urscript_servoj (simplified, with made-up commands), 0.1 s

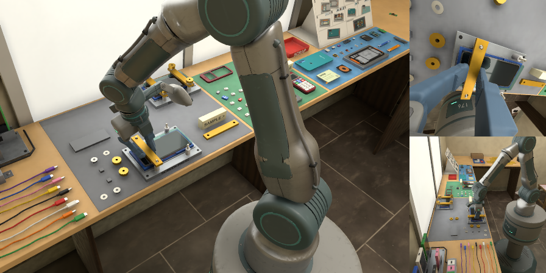R joints 5 19 121 -19 46 -148, 448 -98 51, -10 -23 -97, -39 -89 25, 20. Torso joints 38. Base. Camera 22 474 760, 30 -67 -68, -88 -47 6
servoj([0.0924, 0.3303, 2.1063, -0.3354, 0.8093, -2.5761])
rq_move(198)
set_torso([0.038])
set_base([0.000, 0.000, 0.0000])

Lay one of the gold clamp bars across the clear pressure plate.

rq_move(156)
